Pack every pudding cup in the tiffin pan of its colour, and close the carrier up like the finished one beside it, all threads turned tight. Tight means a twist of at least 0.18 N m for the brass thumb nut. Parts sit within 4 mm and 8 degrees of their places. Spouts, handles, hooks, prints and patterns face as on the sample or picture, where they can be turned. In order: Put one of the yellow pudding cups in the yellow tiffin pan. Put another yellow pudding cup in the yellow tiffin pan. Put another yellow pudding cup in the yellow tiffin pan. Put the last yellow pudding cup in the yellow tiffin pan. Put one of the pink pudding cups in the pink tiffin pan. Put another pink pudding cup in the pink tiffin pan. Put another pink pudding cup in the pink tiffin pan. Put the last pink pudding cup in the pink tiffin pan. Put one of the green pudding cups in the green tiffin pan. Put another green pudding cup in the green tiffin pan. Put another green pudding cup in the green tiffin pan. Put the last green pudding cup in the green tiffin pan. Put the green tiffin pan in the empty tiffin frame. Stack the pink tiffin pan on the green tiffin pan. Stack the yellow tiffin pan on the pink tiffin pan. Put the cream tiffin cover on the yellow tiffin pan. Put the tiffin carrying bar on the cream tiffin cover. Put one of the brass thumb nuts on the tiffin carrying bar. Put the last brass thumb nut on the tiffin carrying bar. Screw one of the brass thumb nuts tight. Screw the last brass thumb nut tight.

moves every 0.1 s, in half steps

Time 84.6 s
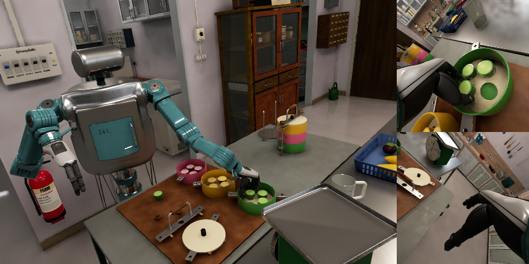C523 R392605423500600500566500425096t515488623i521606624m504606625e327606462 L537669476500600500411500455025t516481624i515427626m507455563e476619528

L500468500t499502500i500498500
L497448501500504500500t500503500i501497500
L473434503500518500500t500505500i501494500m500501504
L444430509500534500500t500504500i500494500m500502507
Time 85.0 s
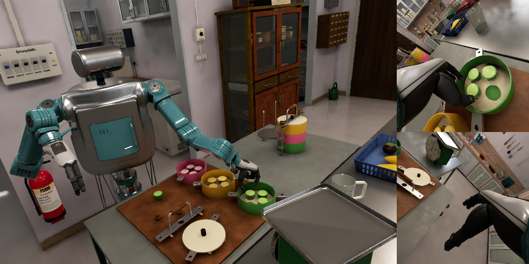C523 R392605423500600500566500425096t515488623i521606624m504606625e327606462 L535659477500600499408500460030t516484624i516423626m507455564e476621530

L409446515500544500500m500502508e487558559
L383470519502548501500m500500506
L369490520502552501500m500499504
L365498519502552501500m500499503
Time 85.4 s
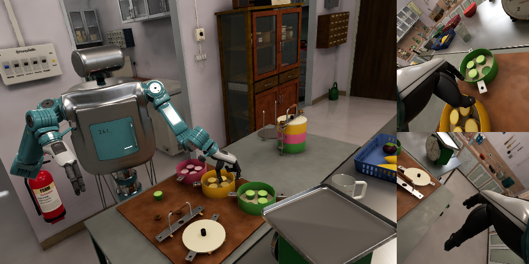C523 R392605423500600500566500425096t515488623i521606624m504606625e327606462 L513651480501600499400501493033t515486624i515420626m507457572e471634543

L363502518502552501500
L363502518502552501500
L363502518502552501500e472528544
L363502518502552501500e476522537
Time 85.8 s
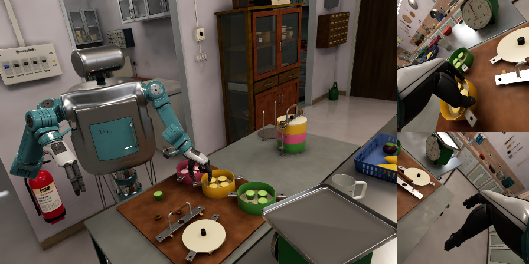C523 R392605423500600500566501425096t515488623i521606624m504606625e327606462 L484651484501600499405501530034t515487624i515420626m507456574e464642554

L365502519501552503500e470522531
L365502519501552503500e465520526
L365508519502554501500
L366518518502552501500
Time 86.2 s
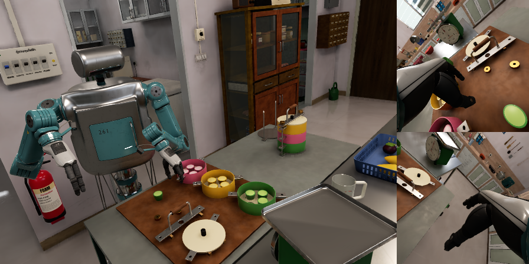C523 R392605423499600500566501425096t515488623i521606624m504606625e327606462 L459651488501600499420501560034t515487624i515420626m507456574e457646560

L385538515501548503500
L412560512501544503500
L449564508502532501500
L480556502500518500500
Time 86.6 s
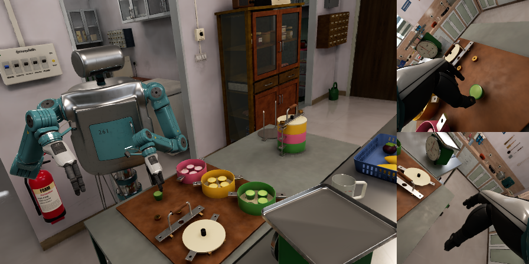C523 R392605423500600500566500425096t515488623i521606624m504606625e327606462 L438660491501600500444500583034t515487624i515420626m507456574e454648568

L496534500499506502500
hold
L500502500
hold
Lt500498500i500502500
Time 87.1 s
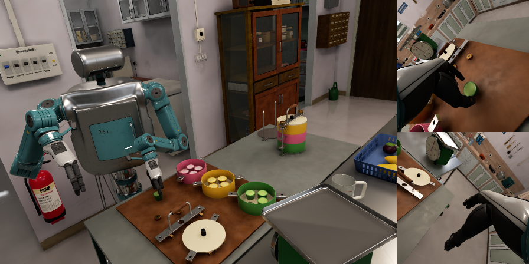C523 R392605423500600500566500425096t515488623i521606624m504606625e327606462 L436666491500600500448500585034t515487624i515420626m507456574e455648571

L501510498t500495500i500505500
L499522497i500505500e508498507
L498524499t500496500i500505500
L500520500t500496500i500506500
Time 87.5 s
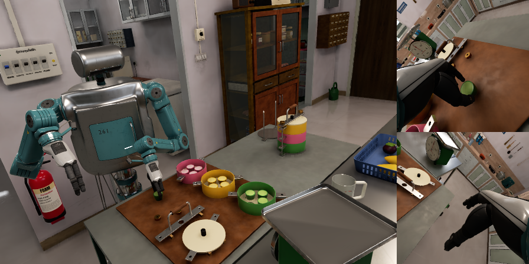C523 R392605423500600500566500425096t515488623i521606624m504606625e327606462 L436670490500600500448500585027t516482624i515425626m507456574e456647572

L499512502i500506500
L500504500t500496500i500506500
L500502500t500498499i501503499
L500500500t500494499i501507498m500500498
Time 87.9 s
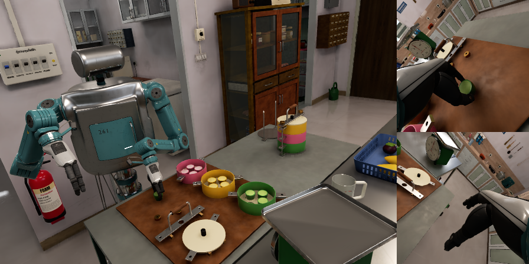C523 R392605423500600500566500425096t515488623i521606624m504606625e327606462 L436671490500600500448500585024t515481624i515428626m507456574e456648573

L500484500t500490498i501510497m500500497
L502462501i501510498m500500497
L519440495t501489498m500500497
L541430489m500500497
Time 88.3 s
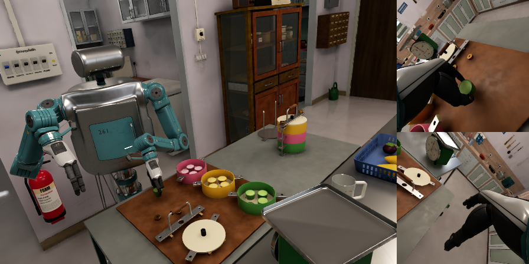C523 R392605423500600500566500425096t515488623i521606624m504606625e327606462 L437666491500600500448500585023t515481624i515429625m507456571e456647570

L574444480m500500497
L602468471500498500500
L618486466t501490499i501510498m500500497
L623494467500498500500
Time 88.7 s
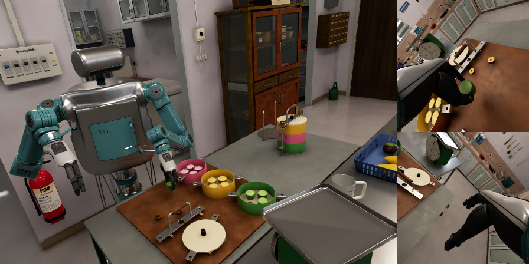C523 R392605423500600500566500425096t515488623i521606624m504606625e327606462 L457656485500600500447500585023t515480624i516429625m507456567e465644566

L623498467501498498500e559472497
L620500467m500500497e556470495
L620500467498496499500
L623500467
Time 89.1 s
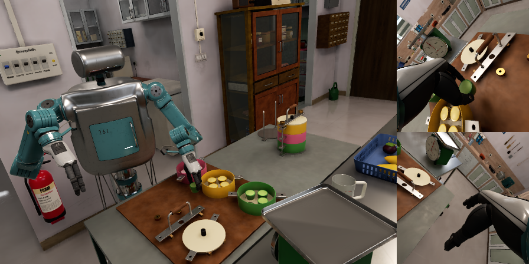C523 R392605423500600500566500425096t515488623i521606624m504606625e327606462 L483656478500600500446500584023t516480624i515429625m507456564e477637564

L623500467m500499499
L622500468500498500500
L620500467
L620500467499498497500
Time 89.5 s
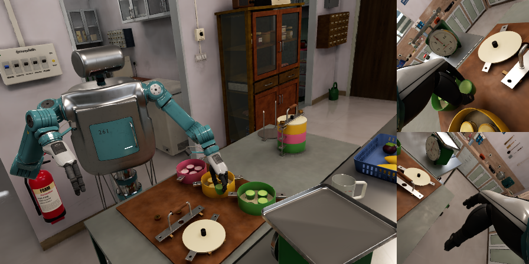C523 R392605423500600500566500425096t515488623i521606624m504606625e327606462 L509656471499600500445499583023t516480624i515429625m507455563e485630559

L612500470499498497500
L599500471
L577500477498498499500
L556502483
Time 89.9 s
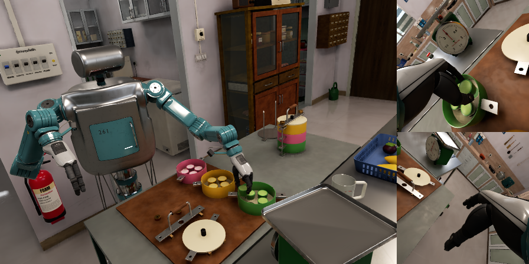C523 R392605423500600500566500425096t515488623i521606624m504606625e327606462 L530656465499600500443500582023t516480624i515429625m507455563e489622550

L528502491
L509500496501500498500
hold
hold
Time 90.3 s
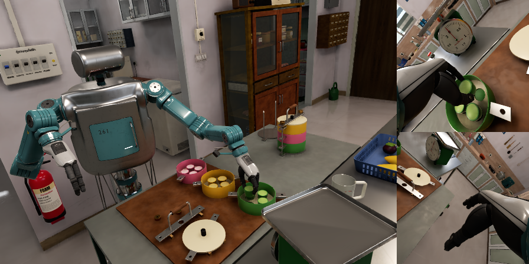C523 R392605423500600500566500425096t515488623i521606624m504606625e327606462 L534656464500600500443500582023t516480624i515429625m507455563e490620548

L500524500
L500548500
L500558500
L500552500
